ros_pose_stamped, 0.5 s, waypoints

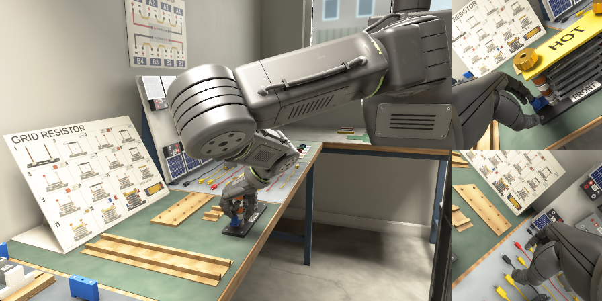R 457 -206 165, 0 0 -100, 99 15 0, 26, tips 13 13 104, 12 65 105, 5 37 62, -8 34 56, -18 33 50. L 385 83 61, 3 -18 -98, -100 1 -3, 25, tips 13 -20 105, 20 -56 106, 5 -59 105, -9 -34 55, -18 -32 50. Base. Camera 133 766 378, 38 -90 -22, -92 -38 -2
right_pose: {position: {x: 0.4574, y: -0.2060, z: 0.1646}, orientation: {x: -0.650, y: -0.760, z: -0.002, w: 0.001}}
right_gripper: {position: 0.0258}
right_thumb: {thumb_x: 0.0125, thumb_y: 0.0126, thumb_z: 0.1041}
right_index: {index_x: 0.0122, index_y: 0.0654, index_z: 0.1052}
right_middle: {middle_x: 0.0051, middle_y: 0.0367, middle_z: 0.0622}
right_ring: {ring_x: -0.0081, ring_y: 0.0339, ring_z: 0.0556}
right_little: {little_x: -0.0181, little_y: 0.0328, little_z: 0.0501}
left_pose: {position: {x: 0.3849, y: 0.0829, z: 0.0611}, orientation: {x: 0.701, y: -0.707, z: 0.074, w: 0.054}}
left_gripper: {position: 0.0251}
left_thumb: {thumb_x: 0.0126, thumb_y: -0.0198, thumb_z: 0.1047}
left_index: {index_x: 0.0197, index_y: -0.0560, index_z: 0.1059}
left_middle: {middle_x: 0.0050, middle_y: -0.0589, middle_z: 0.1054}
left_ring: {ring_x: -0.0089, ring_y: -0.0336, ring_z: 0.0554}
left_little: {little_x: -0.0183, little_y: -0.0325, little_z: 0.0500}
base: {forward: 0.0000, left: 0.0000, turn_left: 0.000}

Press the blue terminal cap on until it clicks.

right_pose: {position: {x: 0.4582, y: -0.2061, z: 0.1641}, orientation: {x: -0.650, y: -0.760, z: -0.002, w: 0.001}}
right_gripper: {position: 0.0259}
right_thumb: {thumb_x: 0.0126, thumb_y: 0.0127, thumb_z: 0.1041}
right_index: {index_x: 0.0121, index_y: 0.0654, index_z: 0.1052}
right_middle: {middle_x: 0.0051, middle_y: 0.0367, middle_z: 0.0623}
right_little: {little_x: -0.0180, little_y: 0.0328, little_z: 0.0502}
left_pose: {position: {x: 0.4140, y: 0.1178, z: 0.1014}, orientation: {x: 0.703, y: -0.708, z: 0.055, w: 0.039}}
left_gripper: {position: 0.0405}
left_thumb: {thumb_x: 0.0126, thumb_y: -0.0129, thumb_z: 0.1047}
left_index: {index_x: 0.0199, index_y: -0.0659, index_z: 0.1060}
left_middle: {middle_x: 0.0050, middle_y: -0.0654, middle_z: 0.1054}
left_little: {little_x: -0.0180, little_y: -0.0323, little_z: 0.0500}
base: {forward: 0.0001, left: 0.0001, turn_left: 0.000}
